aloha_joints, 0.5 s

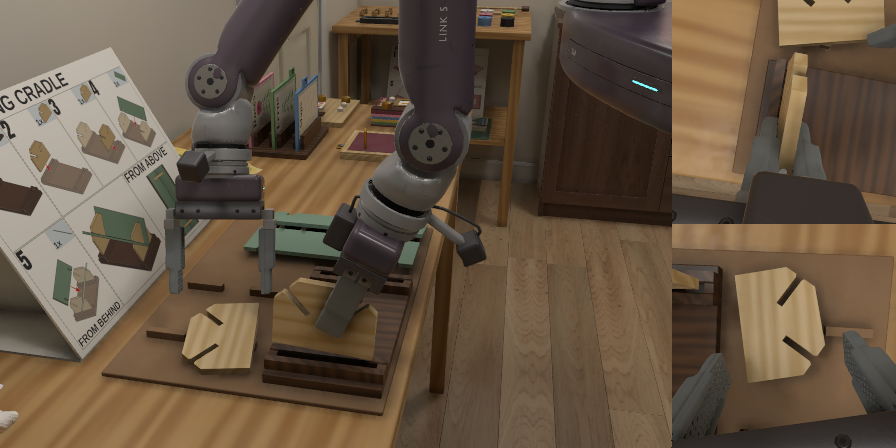R joints -10 79 1 63 35 36 80, 580 -24 73, 6 35 -94, 99 -15 1, 92. L joints -12 58 11 112 -9 -26 -1, 465 87 82, 38 -15 -91, -37 -93 0, 12. Torso joints 808. Base. Camera 567 754 487, -14 -90 -41, -99 15 0
[-0.212, 1.014, 0.197, 1.951, -0.153, -0.445, -0.015, 0.13, -0.173, 1.377, 0.011, 1.094, 0.602, 0.620, 1.403, 0.98, 0.808, 0.000, 0.000, 0.000]

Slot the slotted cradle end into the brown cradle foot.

[-0.212, 1.014, 0.197, 1.951, -0.153, -0.445, -0.014, 0.00, -0.174, 1.393, 0.003, 1.077, 0.586, 0.632, 1.446, 0.98, 0.808, 0.000, 0.000, 0.000]
